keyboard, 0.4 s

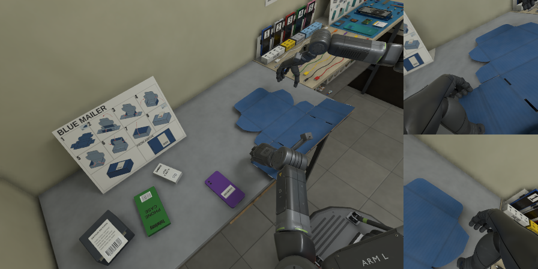R 301 680 837, 0 99 -15, -62 12 77, 69, tips 15 5 124, 21 89 125, 4 89 125, -12 90 122, -28 91 109. L 153 738 461, 20 96 17, 63 1 -78, 70, tips 15 -4 124, 21 -89 126, 4 -89 125, -12 -89 122, -28 -92 108. Base. Camera 1575, -11 76 64, 99 14 0

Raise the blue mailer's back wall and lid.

R> d1 L> d1 f26 s1
